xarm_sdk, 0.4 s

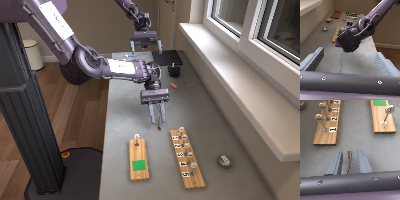R 459 -194 32, 6 -77 -64, -100 -8 0, 30. L 442 82 207, 1 -96 -27, -100 -1 1, 110. Camera 353 -861 577, 9 83 -56, 99 -11 0
right.set_servo_cartesian([459.1, -194.0, 32.1, 179.6, -50.2, -84.9])
right.set_gripper_position(232)
left.set_servo_cartesian([441.7, 81.6, 207.3, 177.6, -74.2, -87.1])
left.set_gripper_position(850)

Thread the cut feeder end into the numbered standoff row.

right.set_servo_cartesian([460.4, -195.3, 24.0, 179.6, -51.3, -84.4])
left.set_servo_cartesian([441.7, 81.6, 207.3, 177.9, -74.2, -87.4])
